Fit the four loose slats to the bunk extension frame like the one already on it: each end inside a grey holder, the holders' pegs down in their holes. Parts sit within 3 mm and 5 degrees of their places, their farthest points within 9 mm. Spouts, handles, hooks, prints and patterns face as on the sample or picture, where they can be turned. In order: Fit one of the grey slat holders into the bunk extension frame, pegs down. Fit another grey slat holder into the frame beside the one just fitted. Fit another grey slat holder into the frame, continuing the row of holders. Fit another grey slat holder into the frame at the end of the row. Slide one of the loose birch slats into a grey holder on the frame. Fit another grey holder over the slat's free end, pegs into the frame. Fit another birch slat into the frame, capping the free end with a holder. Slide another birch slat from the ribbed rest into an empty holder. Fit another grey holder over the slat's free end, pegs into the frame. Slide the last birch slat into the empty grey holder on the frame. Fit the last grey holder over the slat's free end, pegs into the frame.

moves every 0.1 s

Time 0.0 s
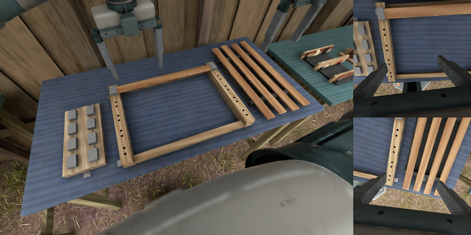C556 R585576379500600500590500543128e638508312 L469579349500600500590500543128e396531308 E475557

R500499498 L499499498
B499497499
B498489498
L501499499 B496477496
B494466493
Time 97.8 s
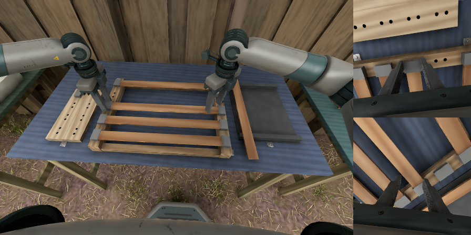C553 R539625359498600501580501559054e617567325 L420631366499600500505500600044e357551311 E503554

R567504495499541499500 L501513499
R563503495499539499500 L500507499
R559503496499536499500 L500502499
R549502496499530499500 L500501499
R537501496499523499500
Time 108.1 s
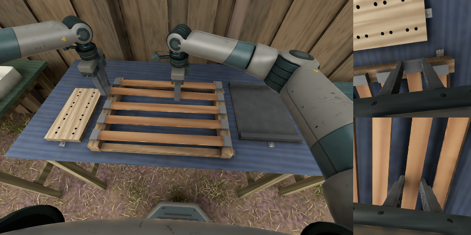C554 R499631380498600500505501600037e576566340 L416627384498600500504500600044e365549317 E503554

hold
R497499499501499501517 L511498498
R499499499 L515498498
R500499499 L521498498
L522499498
R503499499500500500500 L526499497
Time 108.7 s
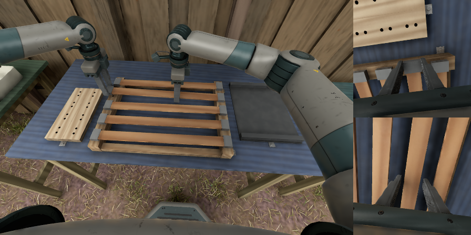C554 R499631380498600500505500600054e577566340 L419627384498600500504500600044e367549319 E503554

R504496499 L525498497
R505484499 L520498498
R507471498 L514497498
R515466496 L511497498
R528469495 L508497497
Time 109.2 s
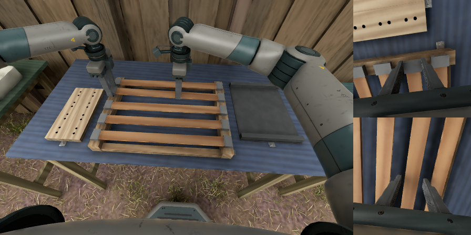C554 R501624380498600500505500600054e579562340 L423627384497600500504500600044e369549321 E503554

R547476492e539487492 L504497496
R561479490e553489486 L499497496
R575481487e563491480 L499502496
R583481486e567491475 L500508497
R588480485e571491468 L501514498
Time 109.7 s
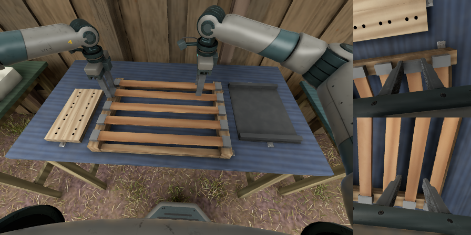C554 R525616376497600501505499600054e600558334 L421629383499600500504500600044e366550319 E503554

R589479485e570490463 L501518499
R588480486e566490460 L502520499
R585481487e558491460 L501517499
R574484489e547492464 L501517499
R561487491e537493469 L501516499
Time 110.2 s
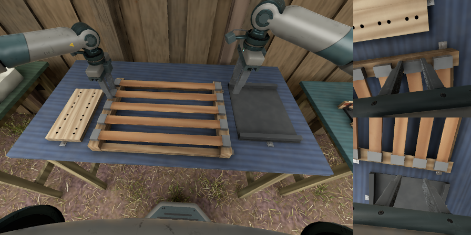C553 R560608372497600501505499600054e627554320 L421631384500600500504500600044e366551321 E503554

R543491494e526493477 L501509499
R528494496e516497485 L500503499
R514496498e507499493 L500501499
R506497499e501499499
hold
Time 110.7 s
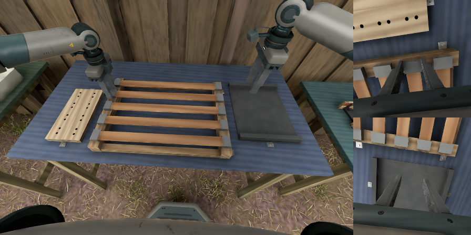C554 R572606370497600500505500600054e634553312 L421631383500600500504500600044e366551319 E503554

L501500499
hold
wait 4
R499500499
hold
hold
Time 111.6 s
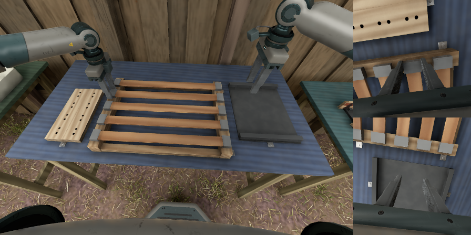C554 R572606370498600500505500600054e635553312 L421631383500600500504500600044e366551319 E503554

hold
hold
L501500499500500500514
hold
hold
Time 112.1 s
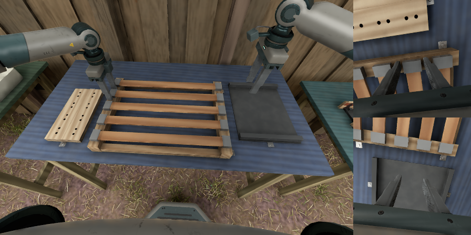C554 R572606370498600500505500600054e634553312 L421631383499600500505500600058e366551319 E503554

hold
L499495498
L498487498
L491473497
L478456493
L462447489
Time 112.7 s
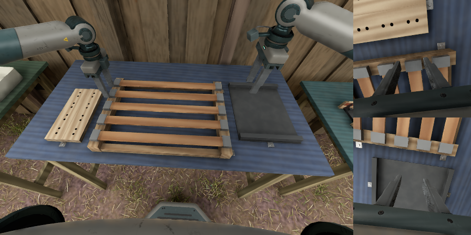C554 R572606369498600500505500600054e634552312 L419624382500600500504500600058e364548317 E503554

L446446485
L443454484
R500499499 L451465486500500500500
L467478490
L483488495
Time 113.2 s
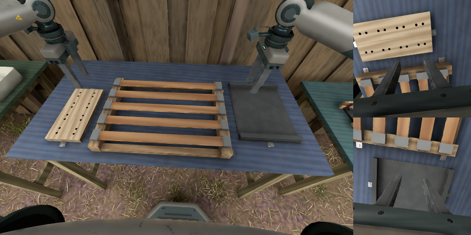C554 R572606370498600500505500600054e635553312 L399607377500600500504500600058e354542305 E503554

hold
hold
hold
hold
hold
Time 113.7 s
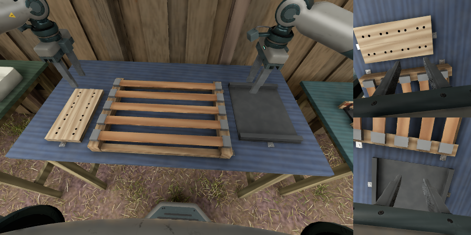C554 R572606370498600500505500600054e635553312 L397606377500600500504500600058e353542304 E503554

hold
hold
hold
hold
hold
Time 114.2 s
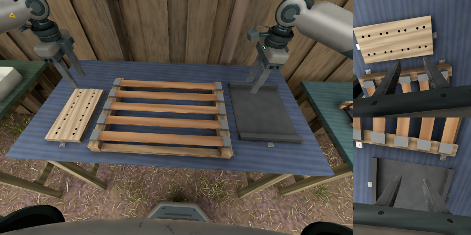C554 R572606370498600500505500600054e635553312 L397606377500600500504500600058e353542304 E503554

done
